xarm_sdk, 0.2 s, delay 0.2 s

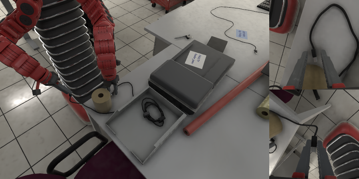R 398 -257 55, 19 36 -91, -82 -46 -35, 14. L 539 -73 31, -3 4 -100, 90 44 -1, 32. Camera 981 -352 730, -42 43 -80, 69 72 2
right.set_servo_cartesian([398.3, -256.5, 55.3, -159.1, 11.7, -56.1])
right.set_gripper_position(149)
left.set_servo_cartesian([538.8, -73.3, 31.1, -179.6, -3.0, 116.3])
left.set_gripper_position(343)

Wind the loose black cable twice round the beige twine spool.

right.set_servo_cartesian([398.4, -256.4, 55.3, -159.1, 11.7, -56.0])
right.set_gripper_position(1)
left.set_servo_cartesian([538.9, -75.6, 13.9, -179.8, -2.6, 117.1])
